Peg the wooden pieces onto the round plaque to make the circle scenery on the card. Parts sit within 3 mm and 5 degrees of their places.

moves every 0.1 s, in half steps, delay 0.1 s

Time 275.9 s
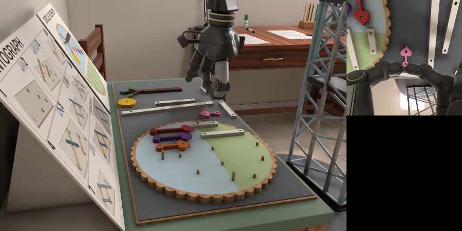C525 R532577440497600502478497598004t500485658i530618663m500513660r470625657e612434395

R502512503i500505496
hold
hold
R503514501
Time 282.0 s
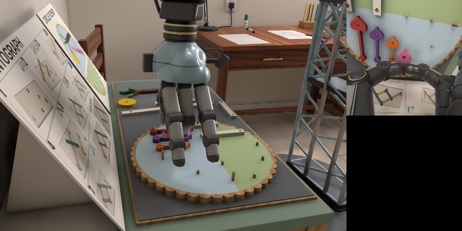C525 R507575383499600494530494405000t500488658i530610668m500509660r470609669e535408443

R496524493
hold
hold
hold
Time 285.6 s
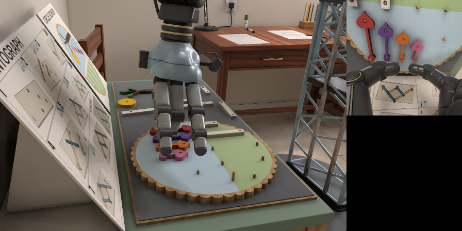C525 R502574391488598485528489405018t500478658i530624657m500520660r470624657e536404442

R465472586491490525500t500487501m500512500
R458478597499488519500t500490501m500510501
R458484601505488513500t500493501
R456492602509488509500t500496500m500503500
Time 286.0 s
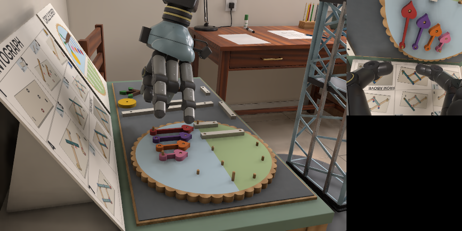C525 R494569410474594479538490408044t500466659i530625657m500533661r470624657e545394436

R456498602510490506500
R456502602511490503500
R455508600513488499500
R462512588514490492500
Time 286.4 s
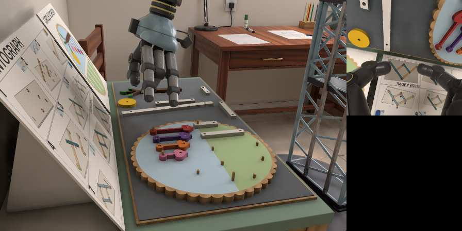C525 R485569432472595483546498411048t500463658i530625657m500535661r470624657e540393442

R474512560512494489500
R482508538509496488500
R487508526508496489500
R488508527507496487500
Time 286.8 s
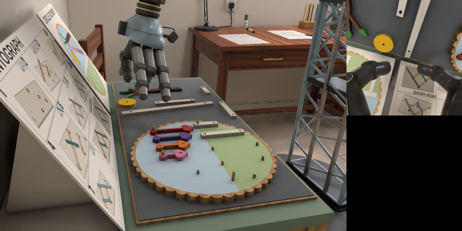C525 R479571444480597490550501414048t500463658i530625657m500535661r470624657e527393461

R486508528507496487500e446518617
R484512532506496485500e451530614
R485522531507496480500e455548612
R481526536508496477500e461560599
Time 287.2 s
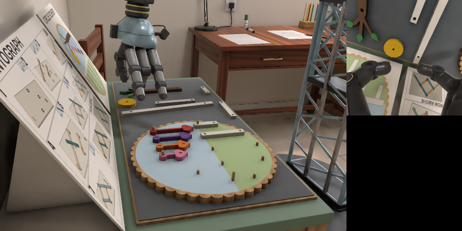C525 R476574450489599495553501415048t500463658i530625657m500535661r470624657e516397484

R484528532505496481500
R491530521503498489500
R497528511
hold
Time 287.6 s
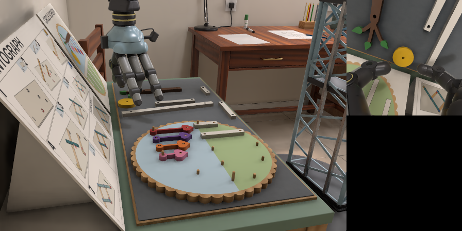C525 R474580456501600499555499417048t500463658i530625657m500535661r470624657e510409499

hold
hold
R500500500
R499506498
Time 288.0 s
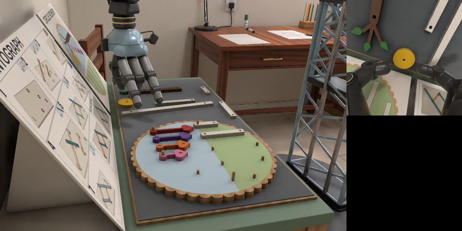C525 R473581456501600499555499417048t500463658i530625657m500535661r470624657e510410499

R499518498
R499528498
R499530498
R499526498
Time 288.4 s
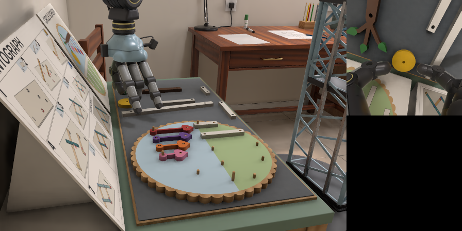C525 R473585456501600499555499417048t500463658i530625657m500535661r470624657e509414499

R500522500
R500514500
R498508501
hold
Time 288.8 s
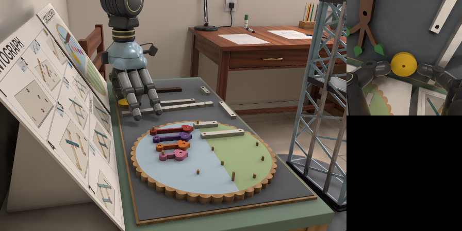C525 R473589456501600499555499417048t500463658i530625657m500535661r470624657e509418498

R500502500
Rt500501499m500499499
Rt500505499m500495499
Rt500501500
Rm500499500
Rt500501500i500494505m500497499r500495505
R501498502i500493506m500498499r500493506
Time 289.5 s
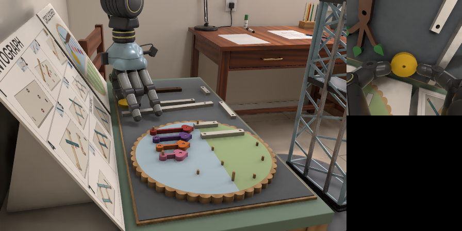C525 R473589456501600499555499417046t500464658i530624657m500533660r470624657e509418498

R501494502t500502499i500493506m500497499r500493506
R500486500i500492506r500494505
R500480500i500492506r500494504
R500476500t500503499i500493505m500496499
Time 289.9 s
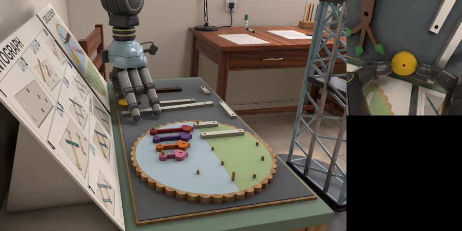C525 R473588456500600499555499417043t500465658i530615664m500531659r470617664e509417498

R500474500i500494504r500497502
R500482500499500498500r500495503
hold
hold
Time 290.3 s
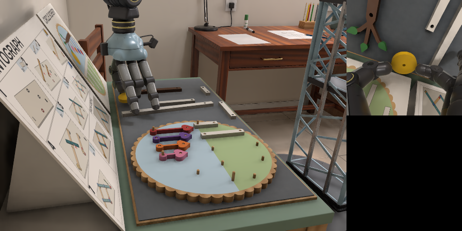C525 R473583456501600498555498417043t500465658i530609669m500531660r470611668e509413499

hold
R502484495
R506468490499498503500
R515456473497492511500
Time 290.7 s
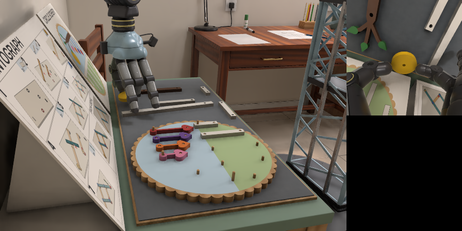C525 R473581455501600498555498417043t500465658i530608669m500531660r470608669e509412500

R525456459495488519500
R525466459493488520500
R521480468495490516500
R516488475496490514500
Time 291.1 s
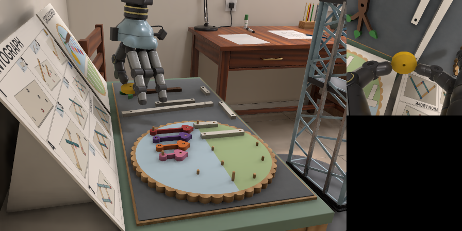C525 R478574447489599494562502421043t500465658i530608669m500531660r470608669e515399486

R515486473496490514500
R518486471496490514500
R520486466496490514500
R522488461496488514500e567494390
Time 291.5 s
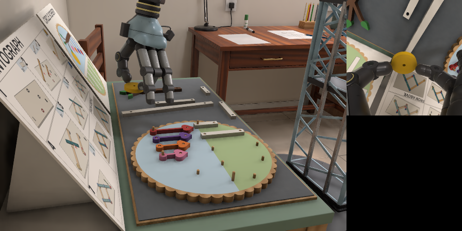C525 R481571441480597489567505426043t500465658i530608669m500531660r470608669e524393465

R522488458496486514500e565500400
R526488449498484513500e563500412
R536488434500478512500e566498417
R543488421500476509500e563498428
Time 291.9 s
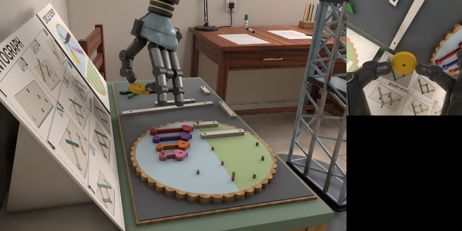C525 R487568431473595484574509434043t500465658i530608669m500531660r470608669e537392446

R543490417503474505500e555496442
R543494417504474503500e545500454
R542498419502474503500e543502458
R544500418502474503500e542504461
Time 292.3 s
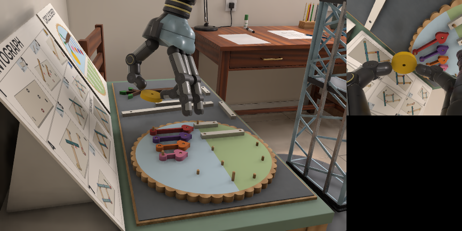C525 R496567413473594480585513449043t500465658i530608669m500531660r470608669e549392433

R543500417502474503500e540504464
R543504417503476501500e530506472
R542508419505476497500e513508486
R538512424509476495500e477510515
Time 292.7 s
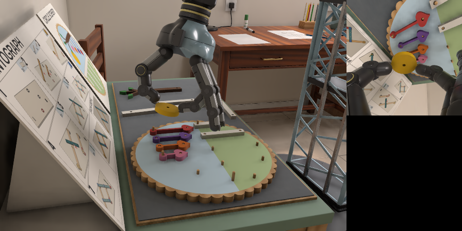C525 R506567396476594477593516466043t500465658i530608669m500531660r470608669e557393426

R535512432513478490500
R529512438517480486500
R525514438520482482500e410546573
R526518440521482479500e425568555
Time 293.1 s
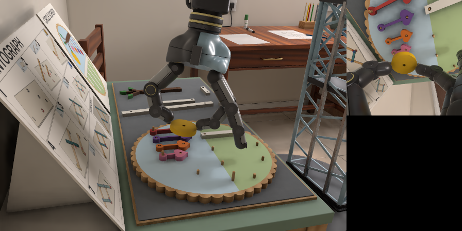C525 R513570381486598485598512484043t500465658i530608669m500531660r470608669e548396432

R527526442521482479500e449586531
R525532447520484482500e469596510
R516536463512490489500e487578498
R510530481504496495500e497548495
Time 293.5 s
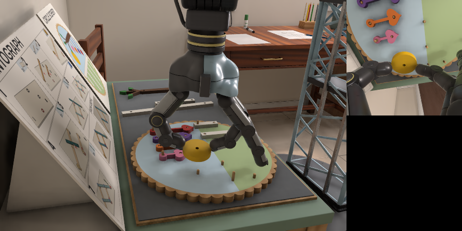C525 R519576370500600499600500497043t500465658i530608669m500531660r470608669e537413439

R506518494499500498500e500522496
Re503504494
hold
hold
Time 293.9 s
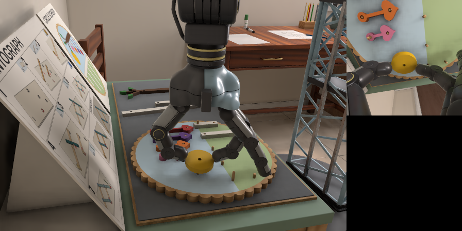C525 R520579368501600500600499497043t500465658i530608669m500531660r470608669e537419438

R497492504
R495482507
R491474517500496500500
R486472528500492500500
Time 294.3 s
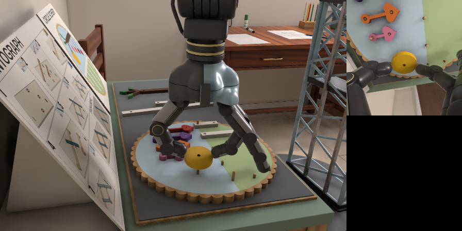C525 R519577369501600499600499498043t500465658i530608669m500531660r470608669e537417438

R480476538500490500500
R479480544502488499500
R477486545502488499500
R477488545500488500500
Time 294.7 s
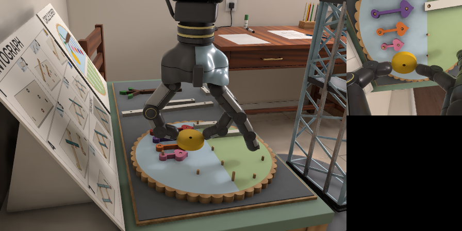C525 R515572377501600500600499506043t500465658i530608669m500531660r470608669e533411444

R476492548500488500500
R476492548502488499500
R476494548502488499500
R478498547502488499500
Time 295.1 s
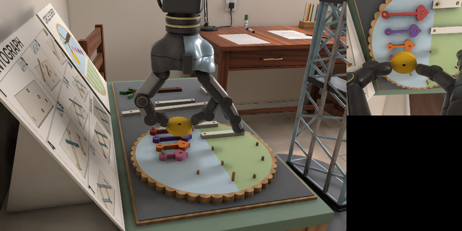C525 R510570387501600500599499515043t500465658i530608669m500531660r470608669e529408451

R478500547500488500500
R476500548500488500500
R476500548500486500500
R476502548499488498500
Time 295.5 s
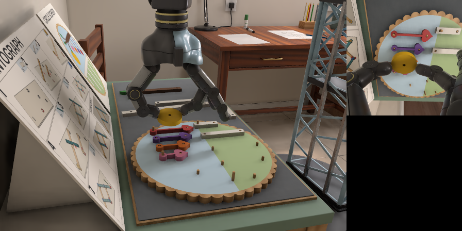C525 R505570397501600501597499524043t500465658i530608669m500531660r470608669e525406459

R478504547499488498500
R478506547502488499500
R477508545502488499500
R477510545500488500500
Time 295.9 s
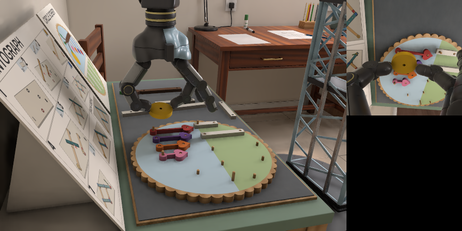C525 R499571407502600501594498533043t500465658i530608669m500531660r470608669e520406467

R478514547500488500500
R478514547500488500500
R479518544500488500500
R479522541500488500500
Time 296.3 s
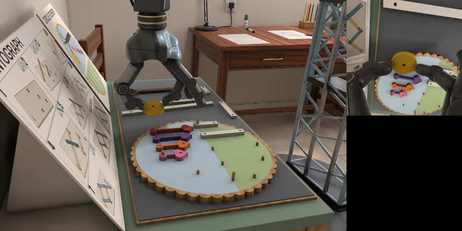C525 R494574417502600501591498542043t500465658i530608669m500531660r470608669e517408474

R483530535500490500500
R485534527500494500500
R491530517
R497520506
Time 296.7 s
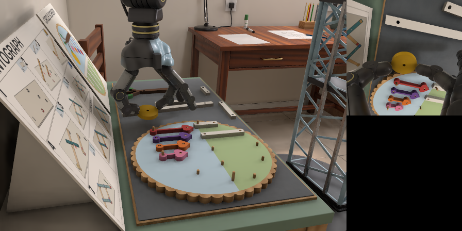C525 R491581424502600501588498547043t500465658i530608669m500531660r470608669e514413480

R501514502
R500512500
R500512500501498502500
R500512500
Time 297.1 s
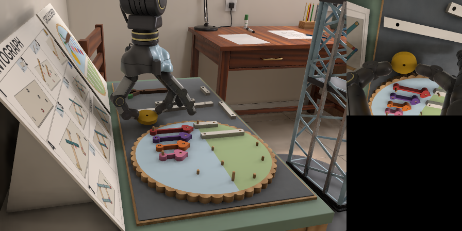C525 R491584424502600501588498548043t500465658i530608669m500531660r470608669e514416480

R500512500
R499512503
R501512502
R501510502
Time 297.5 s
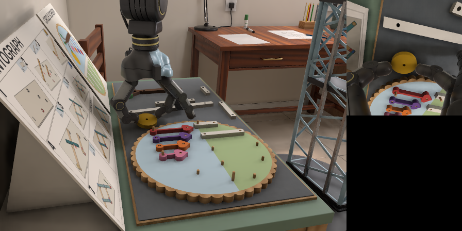C525 R490587424501600501588498548043t500465658i530608669m500531660r470608669e514418478

R500510500
R500510500
R500508500
hold
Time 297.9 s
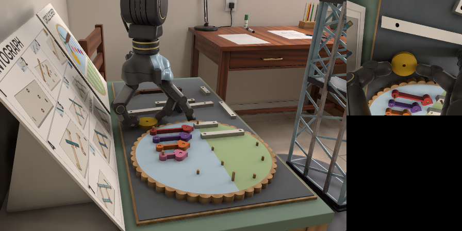C525 R491589424501600501588498548043t500465658i530608669m500531659r470608669e514420478

hold
R500500500
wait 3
Rt500502500m500497499
Rt500501500m500499500
Rt500499500m500501500
hold
Rt500498500m500502500
Rt500498500
R500496500t500497500m500502501
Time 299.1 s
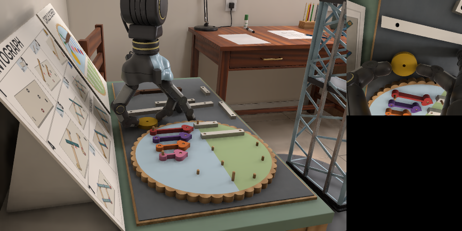C525 R491589424501600501588498548045t500464658i530608669m500533659r470608669e514420478

R500490500t500498500
R498476501t500498501i500502499r500502499
R499458503t500500501i500509494r500509494
R501456502i500512491r500512491
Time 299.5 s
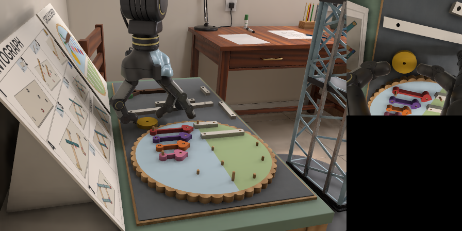C525 R490585424501600501588499548049t500462658i530610669m500534660r470609668e514418478

R499476503i500512491r500512491
R501496502499502498500i500508493r500508493
Ri500505496r500505496
R500500500500500500500m500501500
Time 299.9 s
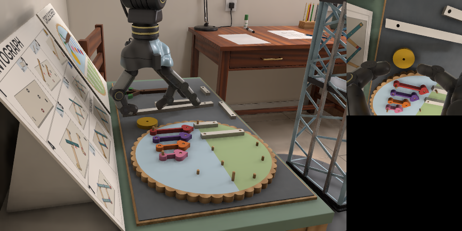C525 R490581425501600501588498547048t500462659i530622659m500534660r470622659e514413480

Ri500504496
Ri500502498r500501499
R500506500i500502498
R500516500i500503497
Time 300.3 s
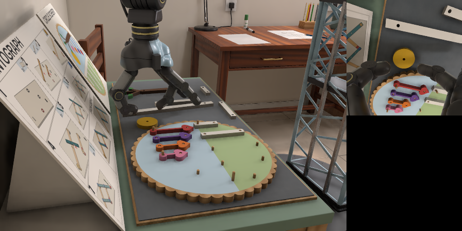C525 R490581425501600501588498548049t500462659i530622659m500535660r470624657e514413480

R502526499
R502530499
R500528500
R500522500
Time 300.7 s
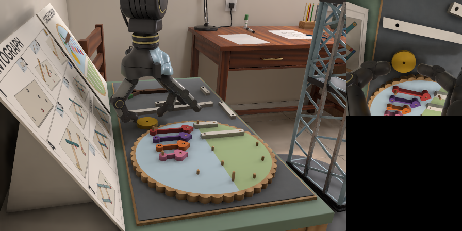C525 R491586424501600501588498548049t500462659i530622659m500535660r470625657e514417479

R501516502
R500508500
R500504500
hold
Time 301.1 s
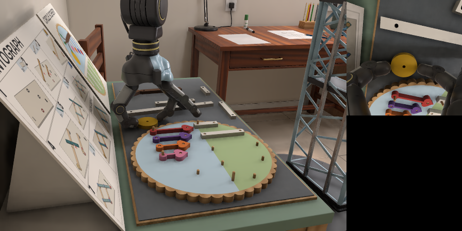C525 R491589424501600501588498548049t500462659i530622659m500535660r470625657e514421478

hold
Rt500503499i500502498m500497500
Rt500505499m500495500
hold
Rt500501500m500498499r500499501
Rt500501500i500499500m500497498r500494505
Ri500497502r500493506
Rt500502499i500497502r500492506
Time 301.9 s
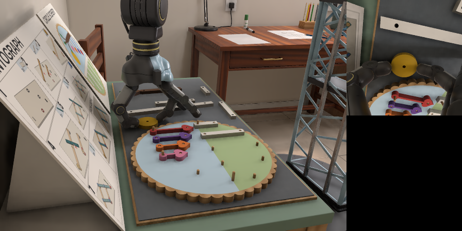C525 R491589424501600501588498548046t500464658i530620661m500533660r470624658e514421478

R500496500i500499500m500497499r500492506
R500490500i500502499r500492506
R500484500
R500478500t500503500m500496500r500494504
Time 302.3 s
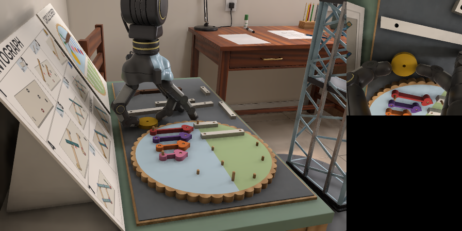C525 R491588424501600501588498548043t500465658i530612668m500531659r470614665e514420478

R500474500
R501478502t500503499
R498488501t500503499i500499500
hold
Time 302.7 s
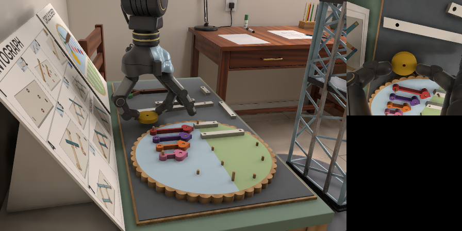C525 R491584424501600501588499548043t500465658i530616665m500531660r470608669e514415479

R500500500i500498501
Ri500495504
R502494499
R501480497
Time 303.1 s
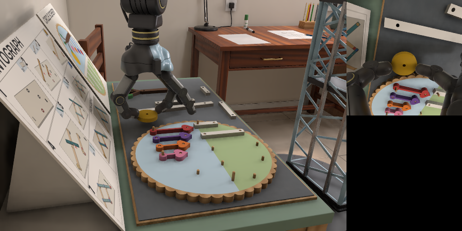C525 R491583424501600501588498548043t500465658i530613666m500531660r470608669e514415479

R505462493497500504500i500500499
R513446482491500512500i500503498
R516444475486500517500i500502498
R514462476490500515500i500498501m500495498
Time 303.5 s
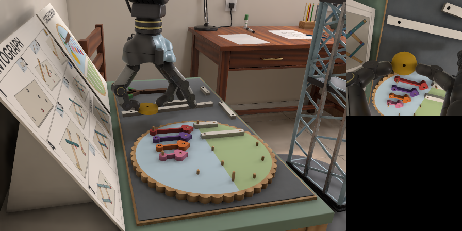C525 R492576423497600498588503547043t500465658i530610668m500531660r470608669e516406476

R510482485493500508500i500499500e526466460
R508492489495500507500i500497501e523476467
R507492492495500507500e532478450
R508488486493498508500e544474434
